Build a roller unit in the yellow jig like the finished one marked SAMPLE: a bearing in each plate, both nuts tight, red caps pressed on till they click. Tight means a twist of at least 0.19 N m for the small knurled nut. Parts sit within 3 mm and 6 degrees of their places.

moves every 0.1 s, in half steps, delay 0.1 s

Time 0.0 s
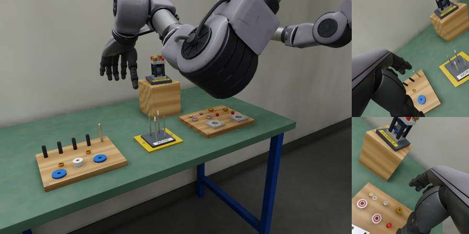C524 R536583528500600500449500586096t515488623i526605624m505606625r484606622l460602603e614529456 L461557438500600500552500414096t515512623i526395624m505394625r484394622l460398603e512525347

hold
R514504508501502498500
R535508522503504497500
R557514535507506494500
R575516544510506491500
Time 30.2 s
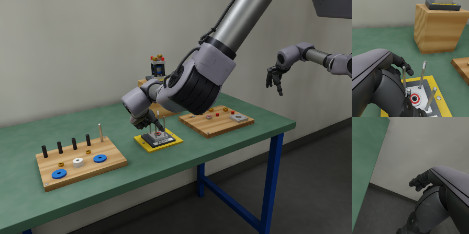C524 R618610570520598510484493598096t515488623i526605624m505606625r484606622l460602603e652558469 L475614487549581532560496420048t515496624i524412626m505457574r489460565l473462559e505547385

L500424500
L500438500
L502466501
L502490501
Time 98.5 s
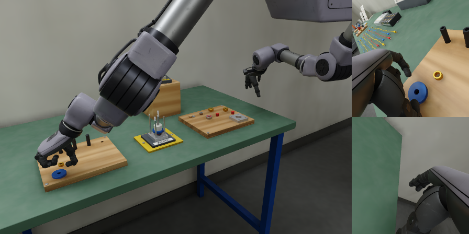C524 R591610567520597510484493598096t515488623i526605624m505606625r484606622l460602603e625558467 L404623425498600500599502515029t516484609i524424609m505456574r489460566l473463560e476541369

L499502497500500500500
L500500500
hold
L500504500
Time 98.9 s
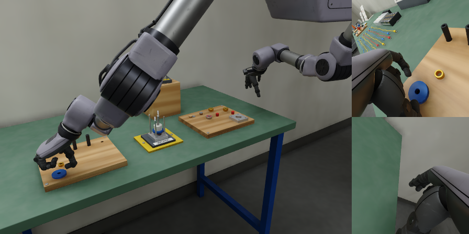C524 R591610567520597510484493598096t515488623i526605624m505606625r484606622l460602603e625558466 L403623424498600500599502515029t516484608i524423609m505456574r489460566l473463560e476541369

L500508500
L502510501
L502510501
L500510500
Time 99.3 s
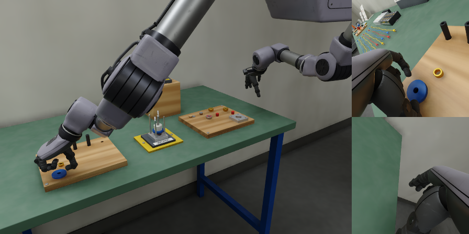C524 R591610567520597510484493598096t515488623i526605624m505606625r484606622l460602603e625558466 L404625424498600500599502515029t516484608i524423609m505456574r489460566l473463560e477542370

L500510500
L500510500
L500510500
L500510500
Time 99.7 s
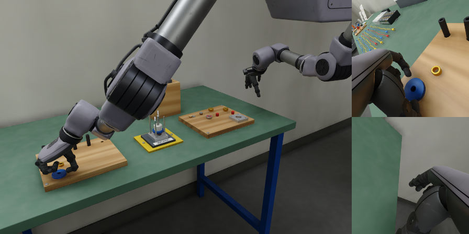C524 R591610567520597510484493598096t515488623i526605624m505606625r484606622l460602603e625558466 L404627424498600500599502515029t516484608i524423609m505456574r489460566l473463560e478544371

L500510500
L500510500
L500510500
hold
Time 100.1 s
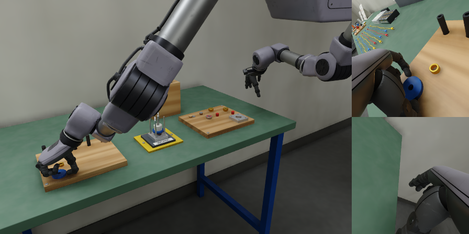C524 R591610567520597510484493598096t515488623i526605624m505606625r484606622l460602603e625558466 L403629424498600500599502515029t516484608i524423609m505456574r489460566l473463560e479545373

L500500500
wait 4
Lt500501501
Lt500500501i500501500
L503502499t500496500i500505500
L503504499
Lt500495500
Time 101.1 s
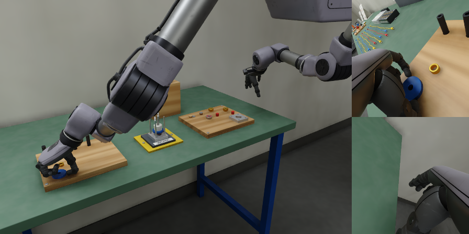C524 R591610567520597510484493598096t515488623i526605624m505606625r484606622l460602603e625558466 L403629424498600500599502515028t516484608i523425609m505456574r489460566l473463560e479545373

Lt501491499i500506498m500500499r500500499l500500499
Lt501482496i499515494m500500497r500500497l500500497
Lt502477493i498521490
Lt502479494i498519491m500500497r500500497l500500497
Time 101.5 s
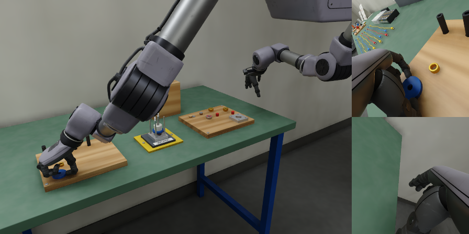C524 R591610568520597510484493598096t515488623i526605624m505606625r484606622l460602603e625558466 L404629424498600500599502515023t515480608i523427609m505456573r489460565l473462559e479545373

Li498518492m500500497r500500497l500500498
Lt504482495i499516493m500500497r500500497l500500498
L501502498t504483495i499515494m500500497r500500497l500500498
L501494498t504484496i499515495m500500497r500499497l500500498
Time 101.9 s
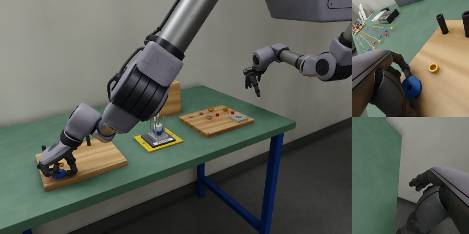C524 R591610568520597510484493598096t515488623i526605624m505606625r484606622l460602603e625558466 L404629424499600500599501515023t514480608i523428609m505456569r489460561l473462555e479545373

L501482498t503485496i499514495m500500497l500499498
L498474499t503486496i499513495m500500497r500499498l500499498
L497472501t502490497i499509497m500500497r500499498l500499498
L500482500t502495499i499505499m500499498r500499498
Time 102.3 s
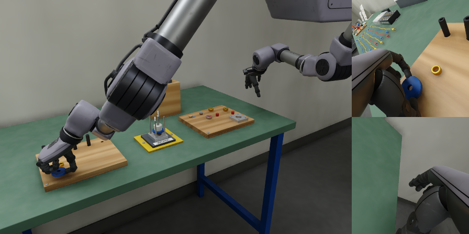C524 R591610567520598510484493598096t515488623i526605624m505606625r484606622l460602603e625558466 L404626424498600500599502515023t514480609i523428609m505456565r488459558l473462553e478543371

Ll500499499
Lm500499499r500499499
Ll500499499
L501498503t501495498i499505498l500499500
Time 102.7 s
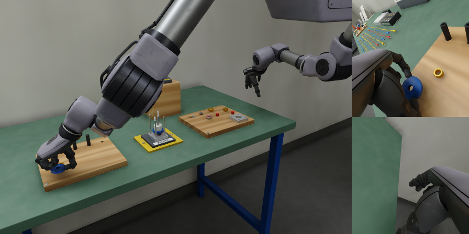C524 R591610568520597510484493598096t515488623i526605624m505606625r484606622l460602603e625558466 L404624424498600500599502515024t515481609i523427610m505455563r488457556l472461551e476542369

L514486514500506500500m500500501r500500501
L532474529500512500500
L551466545500524500500
L567464562500536500500t501493499
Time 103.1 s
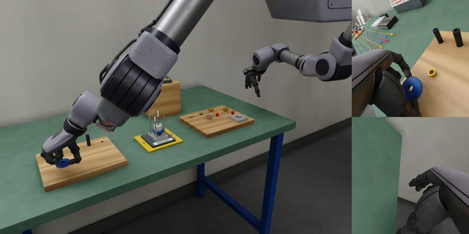C524 R591610567520598510484493598096t515488623i526605624m505606625r484606622l460602603e625558467 L408620428498600500600502509025t515481608i523428609m505455563r488457556l472460551e476541368

L575468567500540500500t501491498i499507498
L578470570501542498500t501490498i499508498m500500499r500500499
L576472570501540498500t501489498i499510497
L577472572501542498500t502488497i499511496
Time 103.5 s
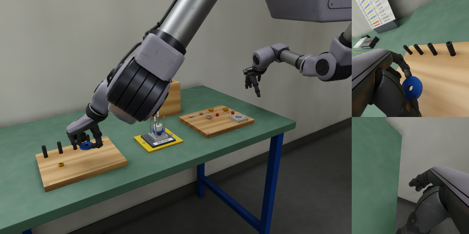C524 R591610567520597510484493598096t515488623i526605624m505606625r484606622l460602603e625558466 L424613443498600500598502479024t515480608i523427609m505455563r488457556l472460551e480541364

L578474570501540498500t502488497i499512496
L578476570501542498500i499511496
L576478570500540500500
L576478570500540500500i499510497
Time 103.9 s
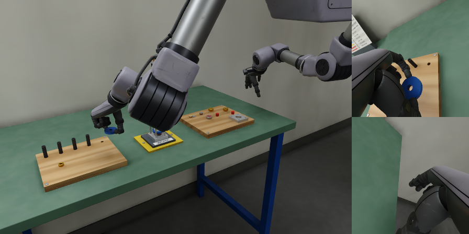C524 R591610567520597510484493598096t515488623i526605624m505606625r484606622l460602603e625558466 L441607458498600501587502450024t515480608i523428609m505455563r488457556l472460551e488548367

L579478573501542498500t502492498i499507498l500500499
L578480570501540498500t502494498i499505498
L576482570501540498500t502493498i499507498
L578484570501540498500t502495499i500504499
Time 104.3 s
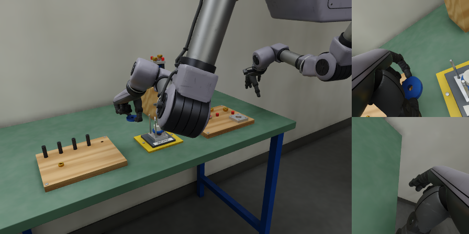C524 R591610567520597510484493598096t515488623i526605624m505606625r484606622l460602603e625558466 L458603473499600501568501427024t515480608i523427609m505455563r488457556l472460550e500558376

L567494562500530500500i499505499l500500501
L556502551500518500500t501495499
L535504531501510498500
L515502512
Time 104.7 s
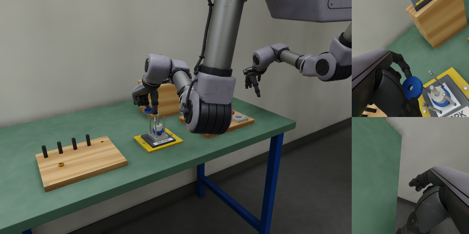C524 R591610568520597510484493598096t515488623i526605624m505606625r484606622l460602603e625558466 L472602486499600501553502415025t516480608i523427610m505455563r488457556l472460551e514564389

L501502503
hold
L502500501
hold
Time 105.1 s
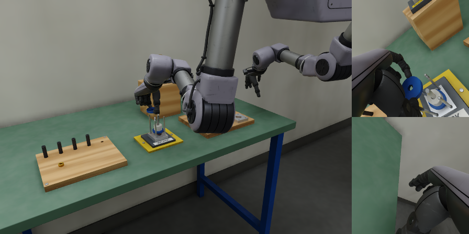C524 R591610567520597510484493598096t515488623i526605624m505606625r484606622l460602603e625558466 L472602487500600501552501414025t516480608i523427610m505455563r488457556l472460551e516565391

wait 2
L502500501
L506502502
L510502502
L510502502499500502500
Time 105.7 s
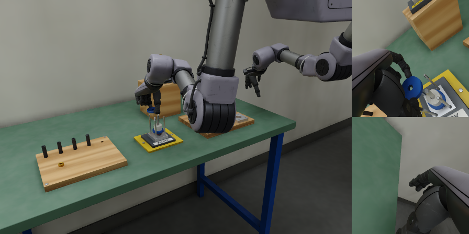C524 R591610567520597510484493598096t515488623i526605624m505606625r484606622l460602603e625558466 L473602487500600501552501415025t516480608i523427610m505455563r488457556l472460551e517565391

L510502502
L510504502
L510504502
L510504502
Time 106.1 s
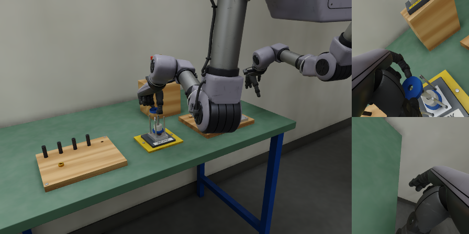C524 R591610568520597510484493598096t515488623i526605624m505606625r484606622l460602603e625558466 L475603487499600501552502415025t516480608i523427610m505455563r488457556l472460551e520565392

L507506503
L506508502
L502510501
L501510498
